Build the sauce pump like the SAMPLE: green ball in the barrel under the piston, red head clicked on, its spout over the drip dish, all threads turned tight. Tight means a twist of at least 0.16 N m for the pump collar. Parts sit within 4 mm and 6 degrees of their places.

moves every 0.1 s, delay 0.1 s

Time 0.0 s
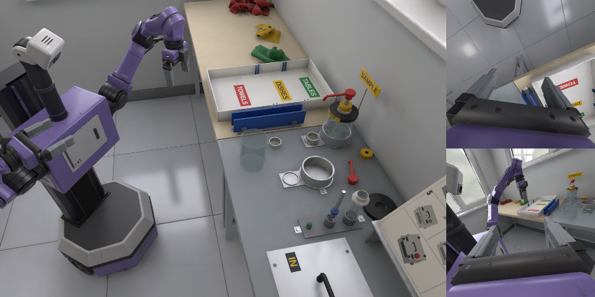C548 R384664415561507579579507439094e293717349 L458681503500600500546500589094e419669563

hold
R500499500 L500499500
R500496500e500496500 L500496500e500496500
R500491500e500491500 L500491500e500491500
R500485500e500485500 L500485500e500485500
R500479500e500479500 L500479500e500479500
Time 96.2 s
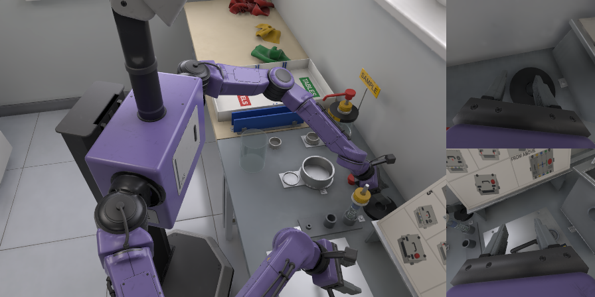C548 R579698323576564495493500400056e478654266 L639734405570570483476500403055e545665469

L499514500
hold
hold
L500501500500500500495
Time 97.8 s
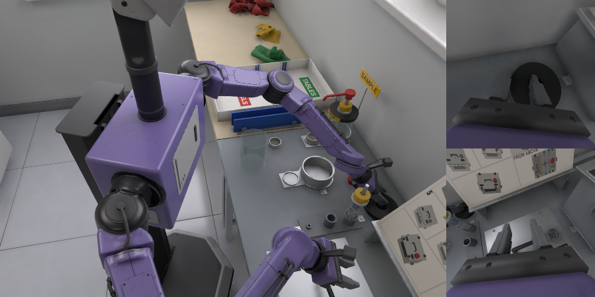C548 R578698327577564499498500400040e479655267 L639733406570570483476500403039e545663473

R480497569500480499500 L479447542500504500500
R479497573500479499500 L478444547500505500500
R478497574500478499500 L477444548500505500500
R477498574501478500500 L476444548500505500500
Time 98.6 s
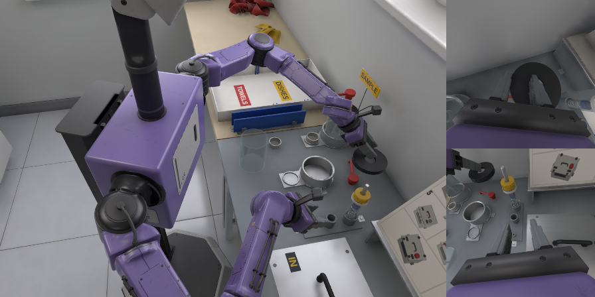C548 R565697370570563532541501409040e495657277 L625700434568569476467501406039e526647506

R476497573500478499500 L476444547500505501500
R476497573501478500500 L477444547500505500500
R475497573501478500500 L477444547500505500500
R476498572501478500500 L478446545500504500500
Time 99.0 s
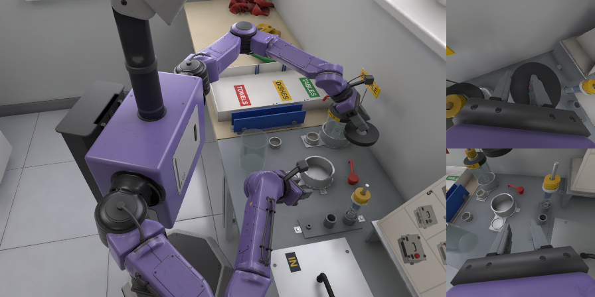C548 R558696394561563548562500421040e505658287 L618682448567570473462501408039e513644515

R475497572501478499500 L481454539499504500500
R475498572501478499500e526504545 L485463530
R475499572501478499500e524504548 L490477519
R475502572501478500500e521506550 L495487511500501500500
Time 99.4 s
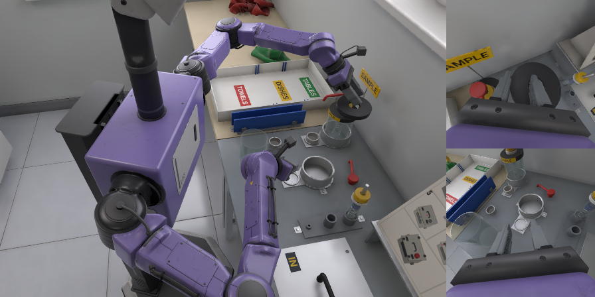C548 R550696416548562561578500438040e514659301 L612668460566569470458500409039e504644520

R476506570501478500500e518506551
R477509566501479500500e514507550
R480510555501482499500e510506544
R485510542501486499500e506506533
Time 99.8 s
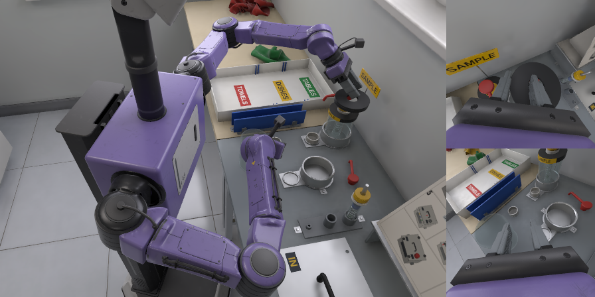C548 R542698438533562571591500458040e519661317 L611666462565569470458500409039e504644520

R490507526500491500500e503504521
R495504513500495500500e501503511
Re500502503
hold
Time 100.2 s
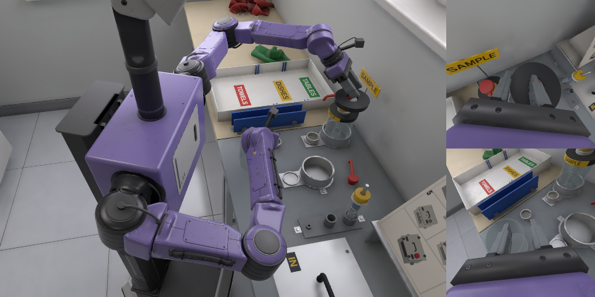C548 R539700447526562574595500468040e520662322 L611666462565569470458500409039e504644520

R500500500
hold
hold
R500512500
R501523500
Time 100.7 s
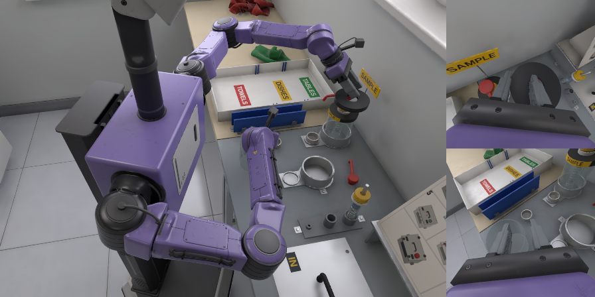C548 R539700447525562574595500468040e519662323 L611666462565569470458500409039e504644520

R501529500
R501526500
R500518499
hold
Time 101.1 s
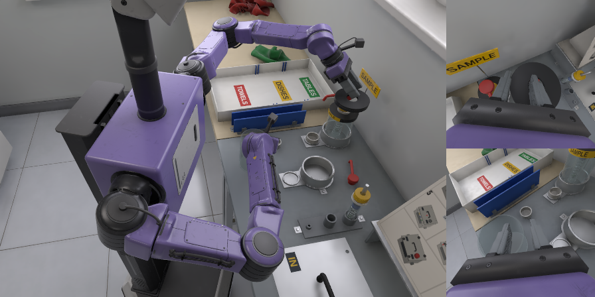C548 R539708447525562575595500468040e518667323 L611666462565569470458500409039e504644520

hold
R500501500500500500479
hold
R500500500
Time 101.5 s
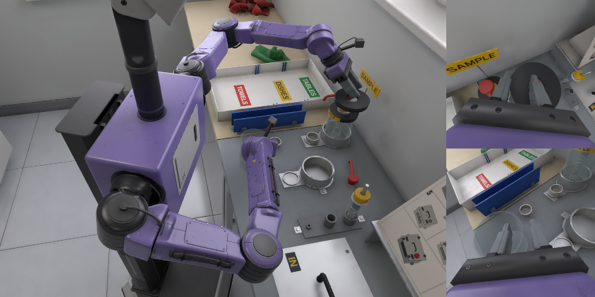C548 R539709447525562575595500468019e518667323 L611666462565569470458500409039e504644520

hold
R500500500500500500489
hold
R500500500
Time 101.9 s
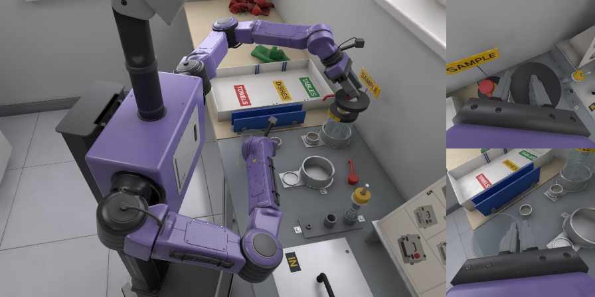C548 R539709447525562575595500468010e518667323 L611666462565569470458500409039e504644520

hold
R500500500500500500497
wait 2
R502488499501501500500
R506476497501503500500
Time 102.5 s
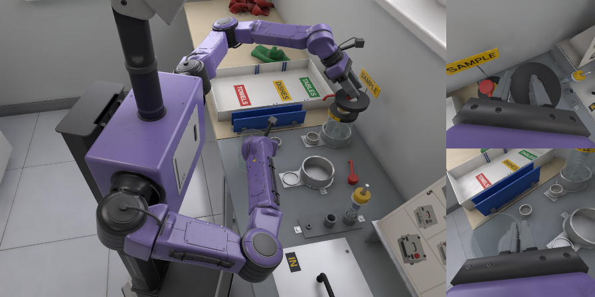C548 R539709447526562574595500468010e518667323 L611666462565569470458500409039e504644520

R516462494501506500500
R526457490500508500500
R537462486500510500500
R547470483500511500500
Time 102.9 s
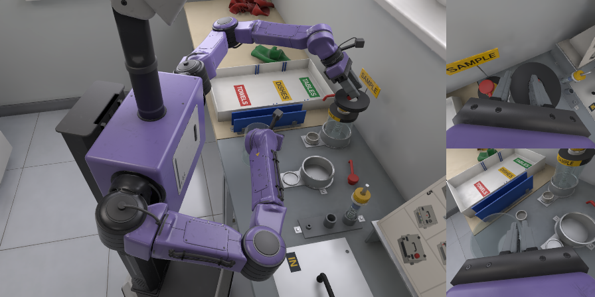C548 R546697445531561573592500461010e520661322 L611666462565569470458500409039e504644520

R553480481500511500500
R557486480500511500500
R558490479500511500500
R559492479500512500500
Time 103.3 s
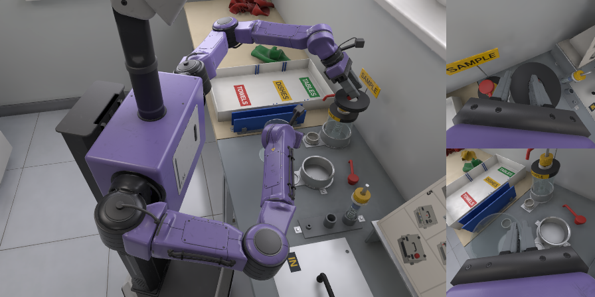C548 R563692439539562568587500450010e520657320 L611666462565569470458500409039e504644520

R559492478500512500500
R558493478500512500500
R557497478500511500500
R555502479501511500500
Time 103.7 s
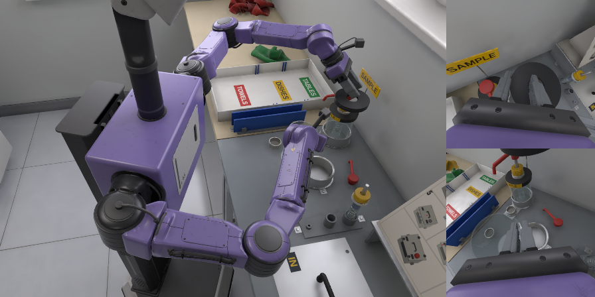C548 R582690432547562562580500440010e521655322 L611666462565569470458500409039e504644520

R548508482500510500500
R537512486501508500500
R523510491500505500500
R512506495
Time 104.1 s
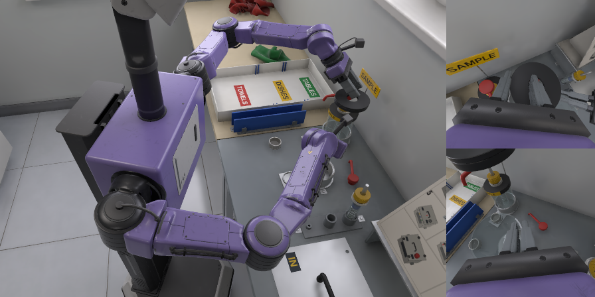C548 R595694428553562558574500433010e521656325 L611666462565569470458500409039e504644520

hold
hold
R500500500
hold
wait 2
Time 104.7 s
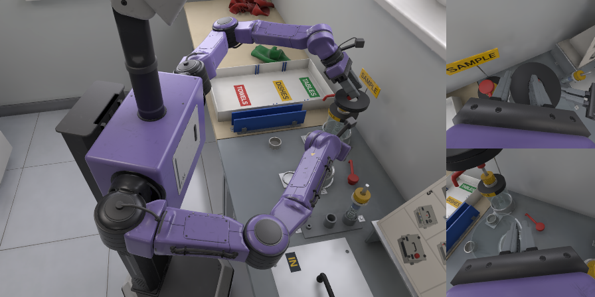C548 R597694427554562557573500432010e521656326 L611666462565569470458500409039e504644520

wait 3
R499499499
hold
R499499499
hold
R499499500
hold
hold
R501505501498500499500
R503513502497500499500
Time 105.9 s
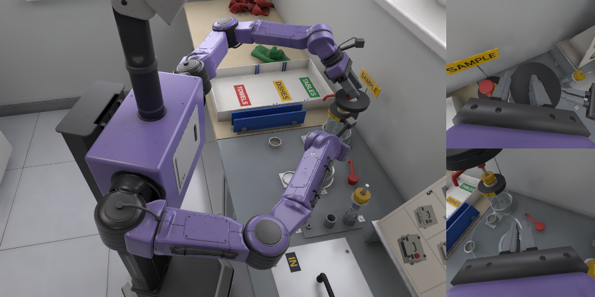C548 R596694427554562557573500432010e521656325 L611666462565569470458500409039e504644520

R503523502497500499500
R502530501
R501530500499500500500
R498527500
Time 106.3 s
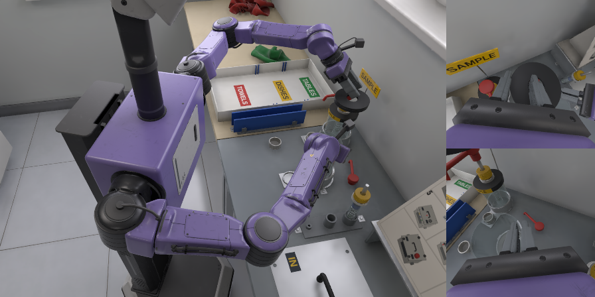C548 R597701428554563555573497432010e521660328 L611666462565569470458500409039e504644520

R499519500
R499514500
R499509500
hold
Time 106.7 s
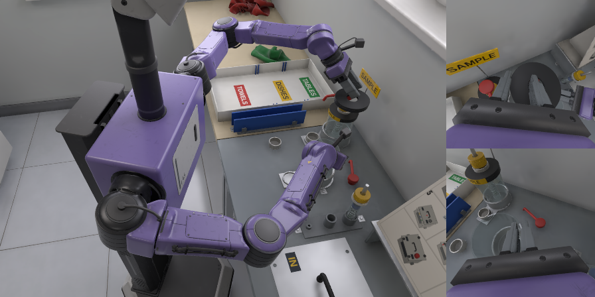C548 R597707428554563555573496432010e520662329 L611666462565569470458500409039e504644520

hold
hold
R500500499500500500520
hold
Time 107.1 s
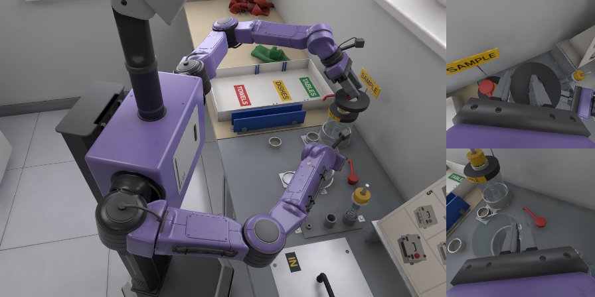C548 R597708428554563555573496432015e520662329 L611666462565569470458500409039e504644520

R500500500
hold
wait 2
R499488499
R499476497e502492495 L499501498
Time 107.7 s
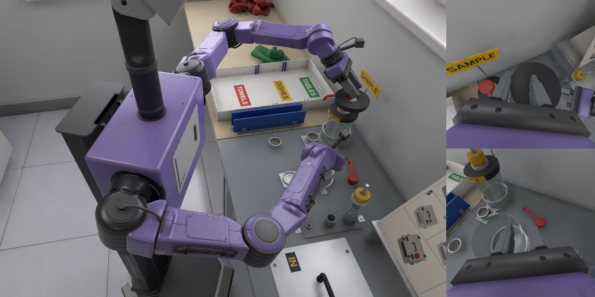C548 R597708428554563555573496432030e520662329 L611666462565569470458500409039e504644520

R498469487500503500500 L495507493
R495470474500506500500 L489517487
R493478455500511500500 L482529479
R490486441501515501500 L476539471
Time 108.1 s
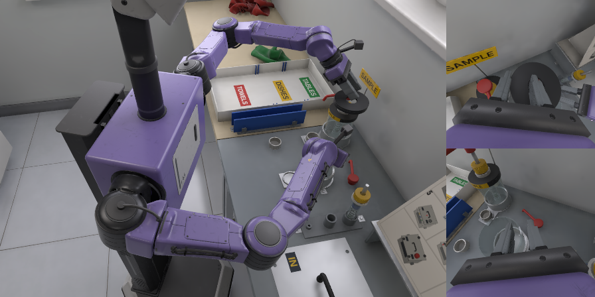C548 R597700423556563553571496430030e520658322 L609669460565569470458500409039e503645520

R488492430501517501500 L472545466
R487495426501518501500 L470548464500501501500
R486496424500518501500 L470549464
R486497425500519501500 L471546466
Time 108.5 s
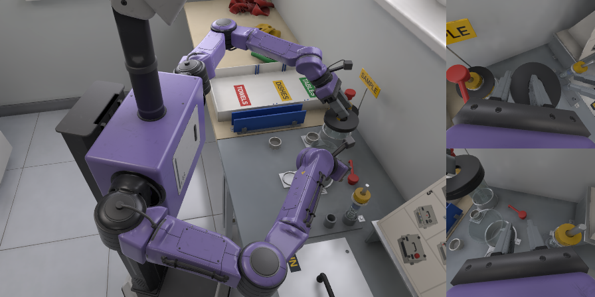C548 R593697402564563543557498418030e515656304 L601683450565570470458500409039e501646521

R486497425500519501500 L476539471499501500500
R486497424501519501500e470497453 L481530478
R486497424501519501500e468498456 L488519486
R486497423500519501500 L493510492
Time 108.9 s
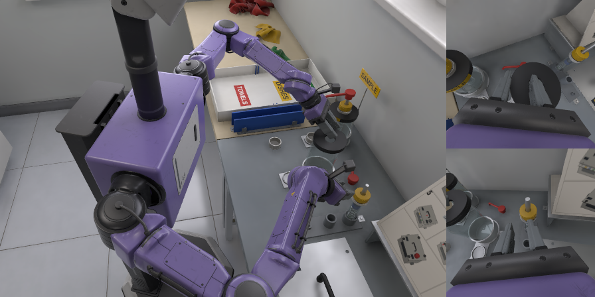C548 R589695379571563530540498408030e506655288 L594695441565570469457500410039e503647520

R486498424500519501500
R486498424500518501500 L499501499
R485499424500518501500
R485500424500519501500
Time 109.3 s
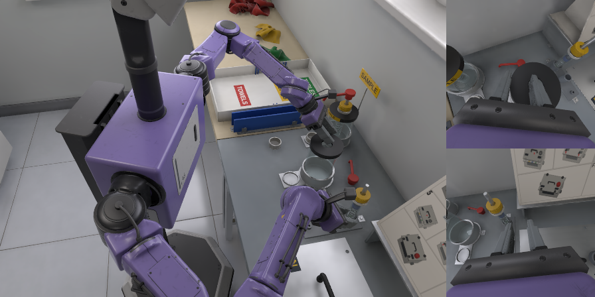C548 R585694355575564516521499402030e495653276 L593697440565570469457500410039e503647520

R485505425500519501500
R486509429501518501500
R488512440501515500500e466503482
R491512453500512500500e474504487
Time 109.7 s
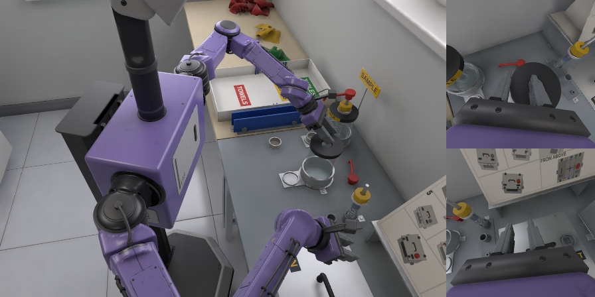C548 R580696333577564501502500400030e482652268 L593697440565570469457500410039e503647520

R494509471500508500500e484505493
R497506484
hold
hold
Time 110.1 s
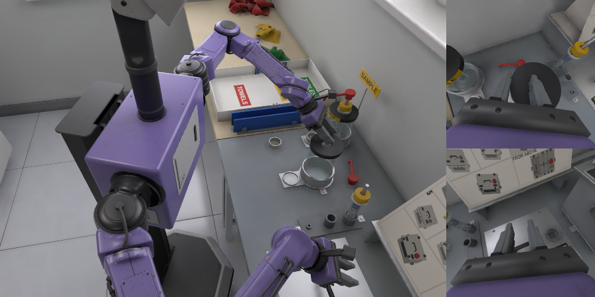C548 R578698323577564495493500400030e478653266 L593697440565570469457500410039e503647520

hold
hold
L499507500
L498514501500500499500
L498518501
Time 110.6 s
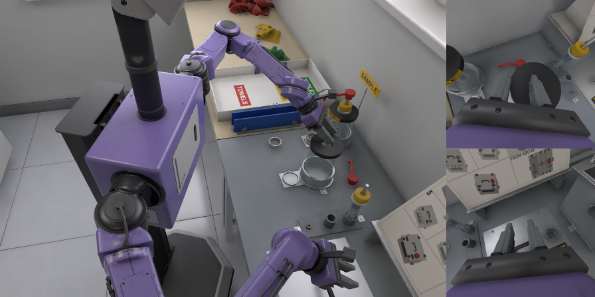C548 R578699323576564495493500400030e478653266 L593698440565570469457500410039e503647520

L498517501
L499511500
hold
hold
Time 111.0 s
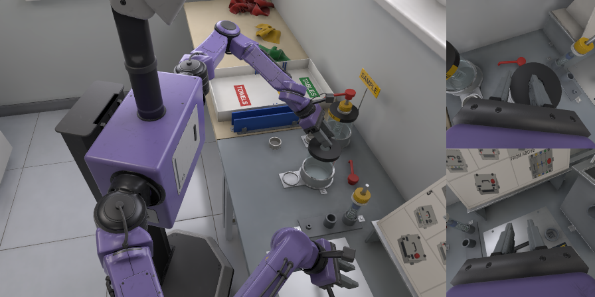C548 R578699323577564495493500400030e478653266 L592703440565569469457500410039e503648520

L500501500
hold
hold
L500501500500500501515
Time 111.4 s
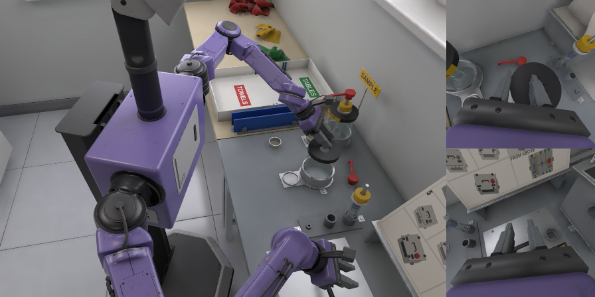C548 R578699323576564495493500400030e478653266 L592703440566569469457500410039e503648520

hold
hold
hold
hold
hold
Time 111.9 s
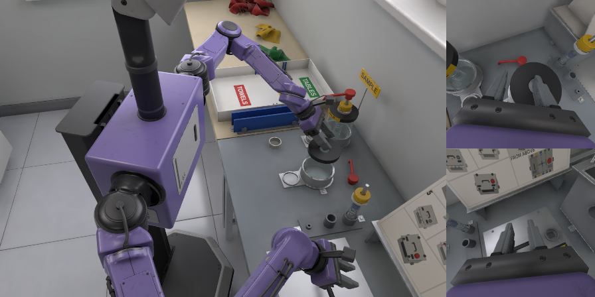C548 R578699323576564495493500400030e478653266 L592703440565569469457500410054e504648520

R500491500 L500489500
R500482500 L501476501
R500470500 L505462502499496499500
R499464500 L511453503499492498500
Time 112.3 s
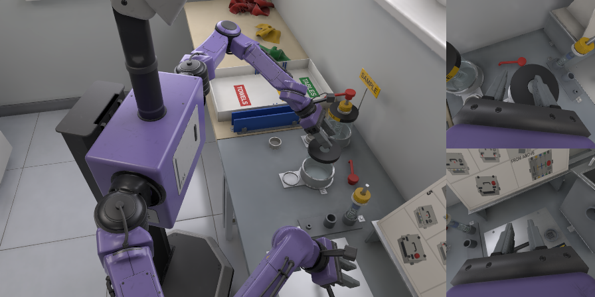C548 R578694323576564495493500400030e478652266 L593698440565569469458500409054e503647520

R499465500 L519447505499485497500
R500470500 L526443507500481497500
R501481499 L529441508500478496500e527490488
R501490499 L529442508499478496500
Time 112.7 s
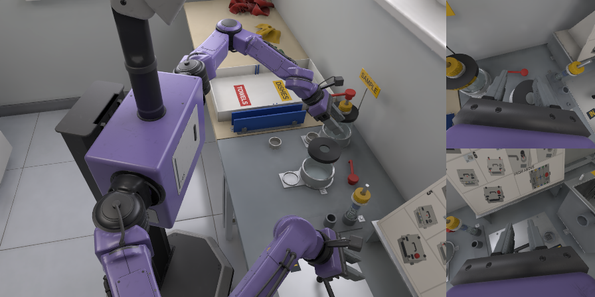C548 R578685323576564495493500400030e478648265 L600681442572567481474500403054e508645518

L524451507499481496500
R500498500 L518461506499485497500
L511475504
L506487502500495499500
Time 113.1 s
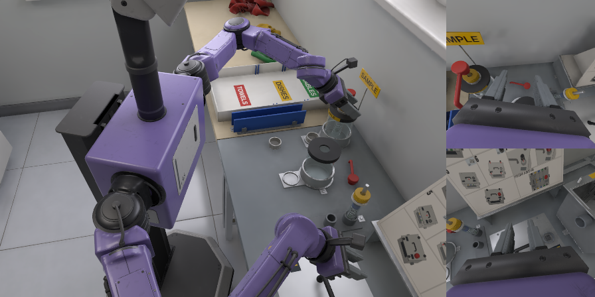C548 R578684322576564495493500400030e478647265 L606667444576564494492500400054e514642515

hold
L501498500
hold
hold
hold
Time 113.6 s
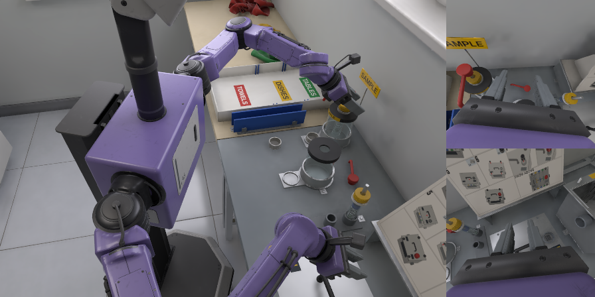C548 R578683323576564495493500400030e478647265 L607666444577564495494500400054e515641514

hold
B500500506
B500500515
B500500528
R500500502 L500500502 B500500540
B500500550
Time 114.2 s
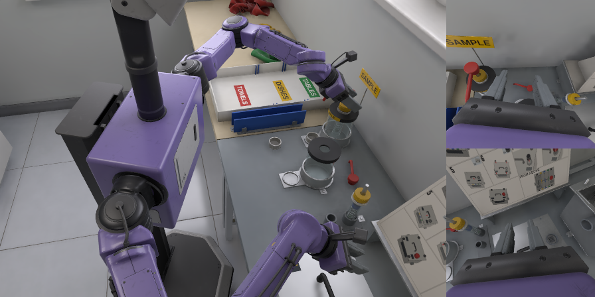C548 R582684329577564499498500400030e486647268 L604666452577564499499500400054e507641518

L499500503 B500500559
R500500501 L499500502500499500500 B500500567
R500500501 B500500574
L499500501 B500500579
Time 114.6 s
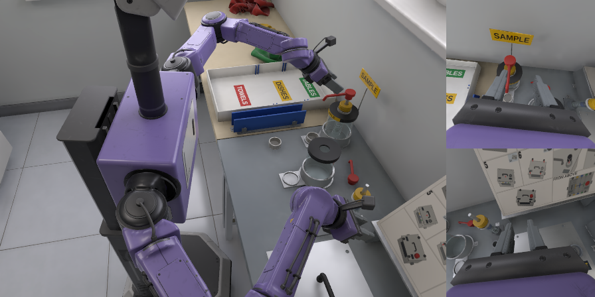C548 R592684354576564512515500401030e510648278 L592666480576564513516500401054e483641528

B500500582
R500499501 B500500584
B500500584
B500500583
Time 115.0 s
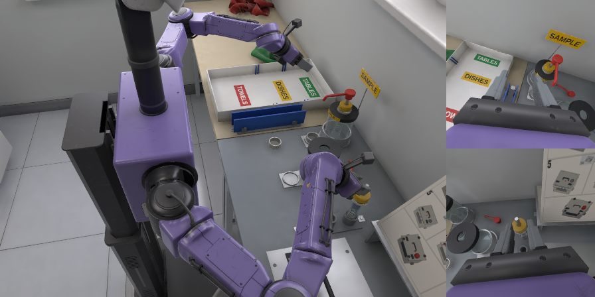C548 R597684389571564529538500407030e536647296 L569666511570564530539500408054e451641533

B500500580
B500500575
B500500568
R500500499 B500500560
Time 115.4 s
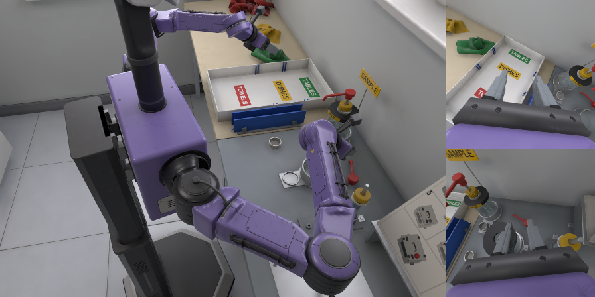C548 R595683423563564544557500418030e555647318 L540666536562564545559500419054e422641531

B500500550
L501500499 B500500540
R500500498 B500500529
L502500499 B500500518
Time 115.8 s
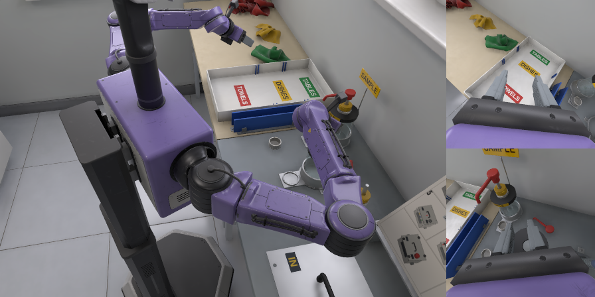C548 R590683443556564552568500427030e564647332 L520666547556564553569500428054e406641527

R501500498
R501500498 L502499498500501500500
hold
hold
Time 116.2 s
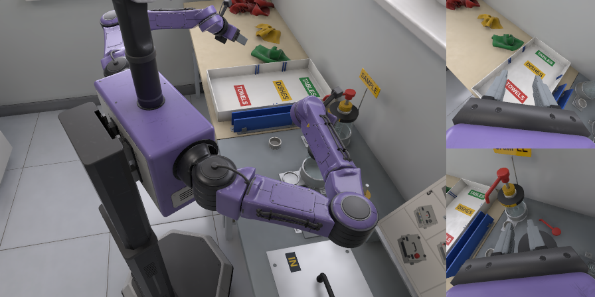C548 R589683446555564553569500428030e565647333 L517666548555564554570500429054e404641526

L500500500500500500500
hold
hold
L500500500
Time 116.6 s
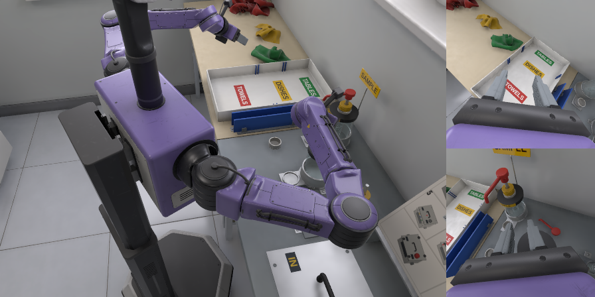C548 R589683445555564553569500428030e565647332 L518666548555564554570500429054e405641526

hold
hold
R506500491500502500500 L504506490500503500518
R514500481500505500500 L510514479500506500500
R524500466500509500500 L517524464500510500500
